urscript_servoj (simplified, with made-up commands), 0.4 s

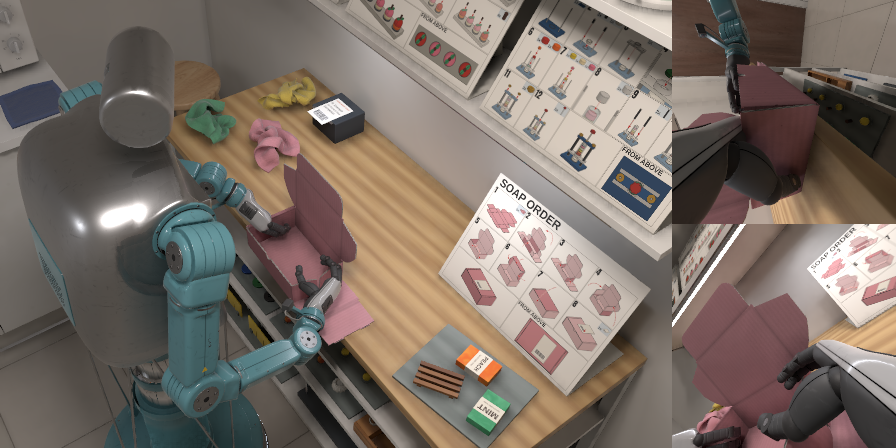R joints -15 9 -4 94 118 -39 -34, 377 -97 875, 22 97 -8, 97 -21 11, 46, tips 18 17 124, 21 78 125, 6 77 125. L joints 8 35 -43 111 30 -31 -63, 411 100 824, 72 -2 -69, 3 100 0, 7, tips 16 -36 123, 21 -58 124, 5 -59 124. Torso joints 362. Base. Camera -255 -1020 2170, 42 56 -72, 81 -58 2
right: servoj([-0.2637, 0.1512, -0.0703, 1.6462, 2.0605, -0.6765, -0.5980])
right: rq_move(133)
right: set_thumb([0.018, 0.017, 0.124])
right: set_index([0.021, 0.078, 0.125])
right: set_middle([0.006, 0.077, 0.125])
left: servoj([0.1328, 0.6188, -0.7421, 1.9428, 0.5205, -0.5490, -1.1012])
left: rq_move(236)
left: set_thumb([0.016, -0.036, 0.123])
left: set_index([0.021, -0.058, 0.124])
left: set_middle([0.005, -0.059, 0.124])
set_torso([0.362])
set_base([0.000, 0.000, 0.0000])

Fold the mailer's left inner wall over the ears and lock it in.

right: servoj([-0.2582, 0.1479, -0.0687, 1.6263, 2.0654, -0.6837, -0.6013])
right: rq_move(131)
right: set_thumb([0.015, 0.016, 0.124])
right: set_middle([0.004, 0.078, 0.125])
left: servoj([0.2201, 0.6738, -0.6999, 2.1391, 0.6764, -0.8739, -0.9297])
left: rq_move(230)
left: set_thumb([0.018, -0.034, 0.124])
left: set_index([0.021, -0.059, 0.124])
left: set_middle([0.005, -0.061, 0.124])
set_base([0.000, 0.000, -0.0001])
